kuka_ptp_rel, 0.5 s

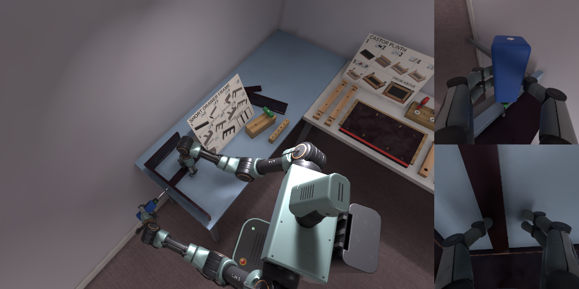R joints 37 -4 70 6 -104 -157, 602 -165 32, 5 16 -99, -95 32 0, 50, tips 0 -33 145, 12 34 147, -12 33 147. L joints 32 -3 61 27 -58 151, 711 108 8, 56 -44 -70, 69 -21 69, 35, tips 0 27 145, 12 -25 146, -12 -25 146. Torso joints 736. Base. Camera 205 235 1253, 22 -44 -87, -93 -37 -4

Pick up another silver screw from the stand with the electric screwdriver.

R: PTP_REL {A1 -0.53, A2 -0.15, A3 2.46, A4 -0.28, A5 -0.66, A6 0.08}
R: GRIP(61.1)
L: PTP_REL {A1 -0.80, A2 3.28, A3 -0.85, A4 7.31, A5 4.06, A6 -5.20}
L: GRIP(20.1)
L: SET_index({index_x 0.0, index_y 1.2, index_z -0.6})
L: SET_middle({middle_x 0.0, middle_y 1.2, middle_z -1.3})
